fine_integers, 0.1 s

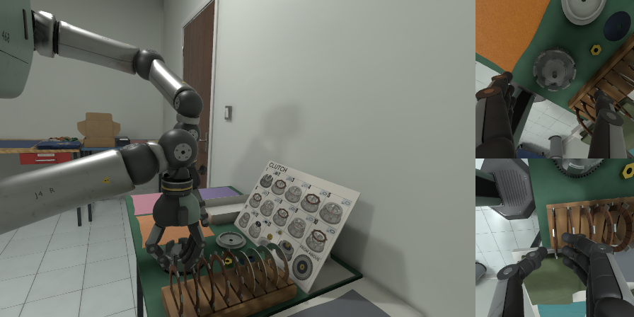R 409 -203 146, 0 -1 -100, 100 0 0, 23, tips 0 -21 145, 23 20 147, 0 20 147, -23 20 147. L 480 -10 154, 0 0 -100, 51 -86 0, 126, tips 0 76 145, 23 -74 147, 0 -74 147, -23 -74 147. Base. Camera 296 -658 458, 46 86 -19, 89 -46 7
40926,-20283,14580,22188,22195,-73,2331,0,-2130,14486,2303,1970,14668,0,1971,14668,-2303,1971,14668,48016,-1011,15386,30301,8292,29,12610,0,7570,14488,2303,-7408,14653,0,-7409,14653,-2303,-7409,14654,0,0,0

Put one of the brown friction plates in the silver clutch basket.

40802,-20319,14101,22188,22193,-72,1390,0,-1665,14486,2303,1506,14663,0,1507,14663,-2303,1507,14663,48020,-1011,15386,30300,8292,29,12610,0,7576,14485,2303,-7410,14652,0,-7410,14652,-2303,-7410,14652,5,2,2
